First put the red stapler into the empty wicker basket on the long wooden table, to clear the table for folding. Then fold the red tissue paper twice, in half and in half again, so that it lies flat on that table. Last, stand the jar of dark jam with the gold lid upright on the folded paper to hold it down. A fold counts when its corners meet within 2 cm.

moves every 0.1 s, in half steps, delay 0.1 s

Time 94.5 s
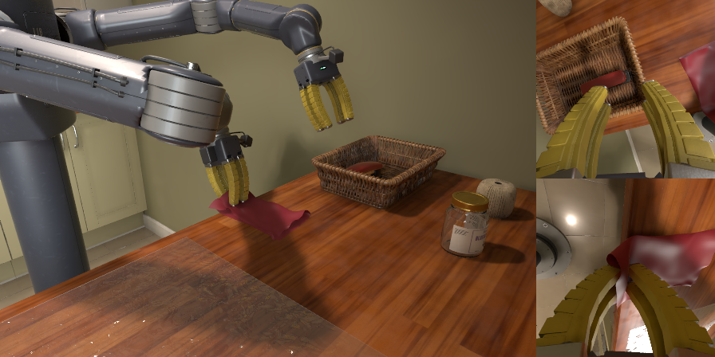C522 R477601449525594477569466436001e468530378 L536559468534590471418513444046e455495546

hold
hold
hold
R502498500500500502500
R507488496506500507500
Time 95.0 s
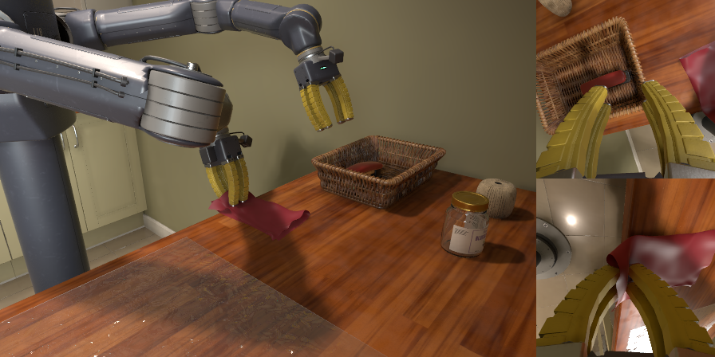C522 R477601449525594477569466436001e468530378 L536559468534590471418513444046e455495546

R510478491511498512500
R511474487517498519500
R512474489520498522500
R514476490520496524500
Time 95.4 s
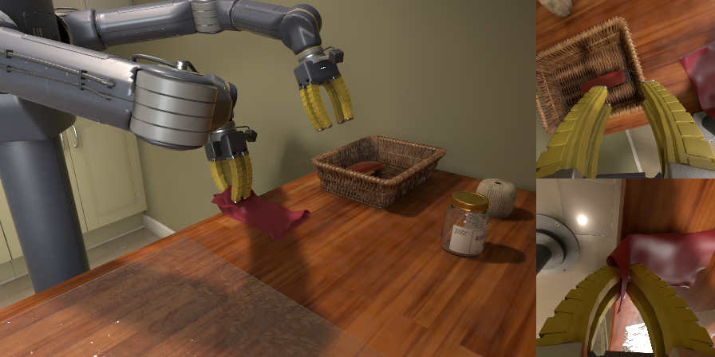C522 R479597448517597484572477435001e466529371 L536559468534589471418513444046e455495546

R514480490522496524500e475512457
R514480488522496524500e476514459
R517480484520496524500
R524476480519498520500
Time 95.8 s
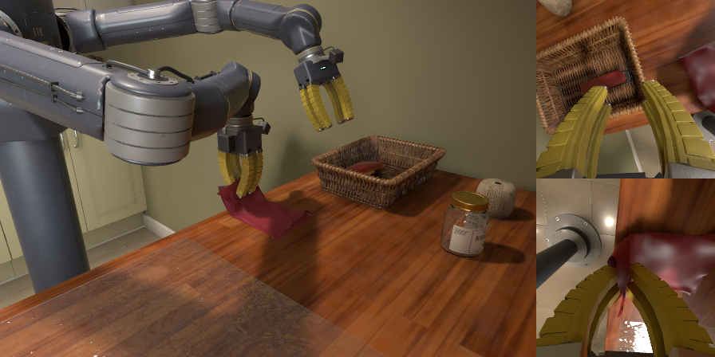C522 R482592445499600500576501435001e461531362 L536559468534589471418513444046e455495546

R529476477516498515500
R533480474508498508500
R531484476
R519490483
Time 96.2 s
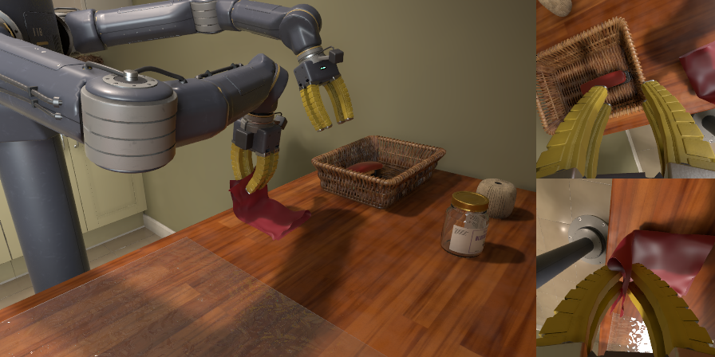C522 R488587440487598511576517438001e458530356 L536559468534590471418513444046e455495546

hold
R500502500
hold
hold
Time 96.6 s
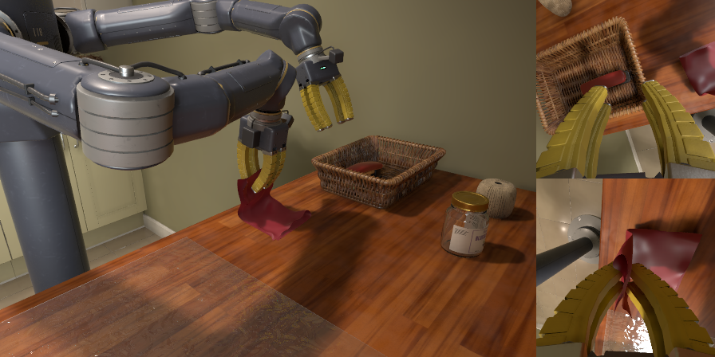C522 R490586438487599511576517438001e457529356 L536559468534590471418513444046e455495546

R500500500
hold
hold
hold
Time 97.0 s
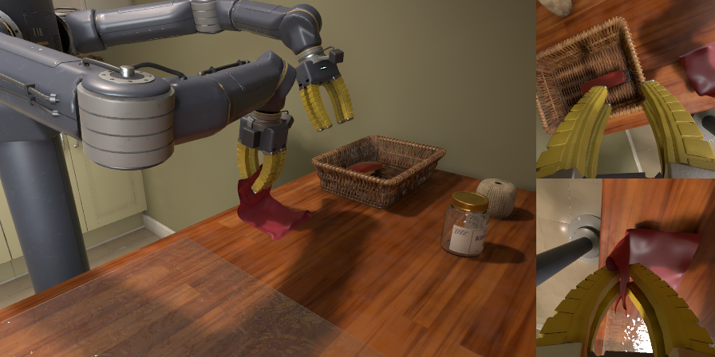C522 R490586438487599511576517438001e457529356 L536559468534590471418513444046e455495546

hold
hold
hold
hold
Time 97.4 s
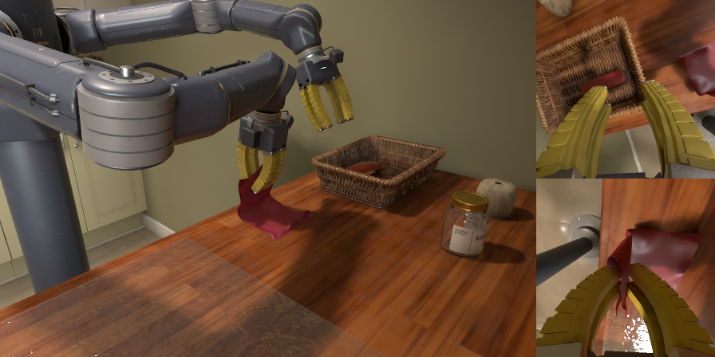C522 R490586438487599511576517438001e457529356 L536559468534590471418513444046e455495546

hold
hold
hold
hold
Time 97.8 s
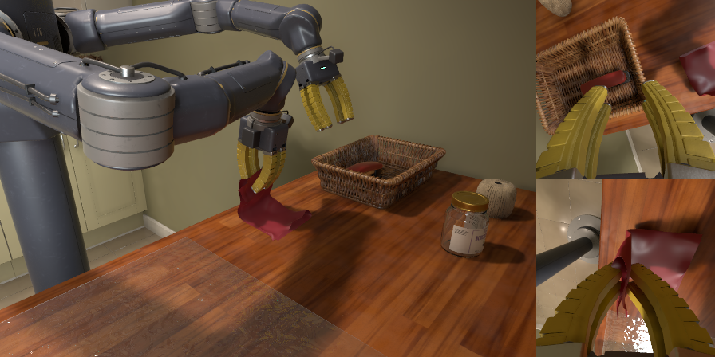C522 R490586438487599511576517438001e457529356 L536559468534590471418513444046e455495546

hold
hold
hold
hold
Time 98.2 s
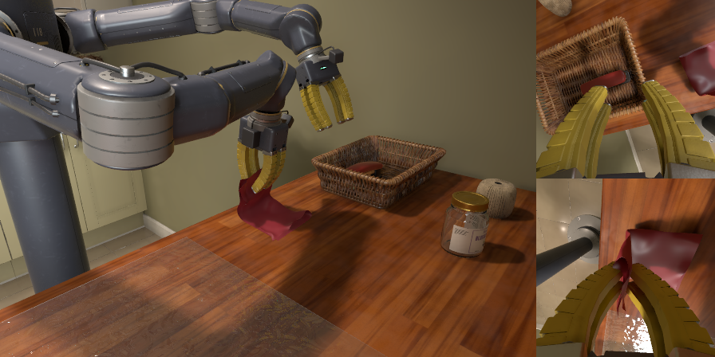C522 R490586438487599511576517438001e457529356 L536559468534590471418513444046e455495546

hold
hold
hold
hold
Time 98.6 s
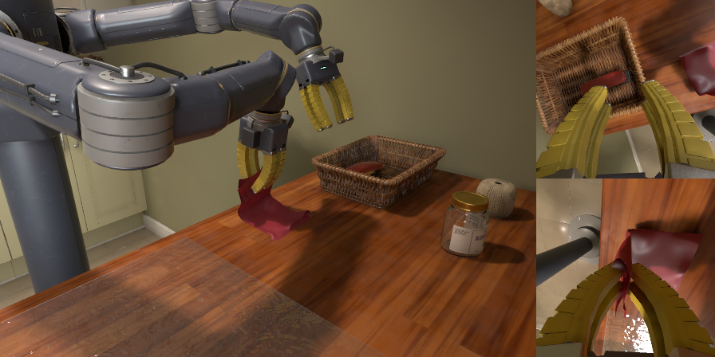C522 R490586438487599511576517438001e457529356 L536559468534590471418513444046e455495546

hold
hold
hold
hold
